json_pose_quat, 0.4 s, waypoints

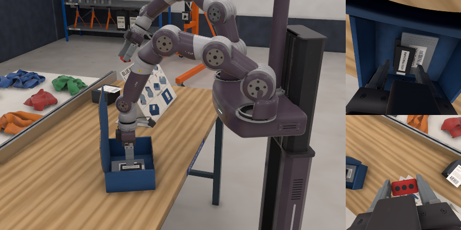R 497 -454 335, 53 18 -83, 33 -94 1, 61. L 481 38 82, 0 0 -100, 1 -100 0, 62. Base. Camera 440 1312 821, -9 -91 -41, -100 10 -1
{"right": {"position": [0.497, -0.454, 0.335], "rotation": [0.046, -0.942, -0.163, -0.289], "gripper": 0.061}, "left": {"position": [0.481, 0.038, 0.082], "rotation": [0.002, -1.000, -0.003, 0.002], "gripper": 0.062}, "base": [0.000, 0.000, 0.000]}

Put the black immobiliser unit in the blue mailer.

{"right": {"position": [0.472, -0.306, 0.305], "rotation": [0.099, -0.898, -0.327, -0.276], "gripper": 0.051}, "left": {"position": [0.468, 0.074, 0.133], "rotation": [0.003, -1.000, -0.003, 0.003]}}
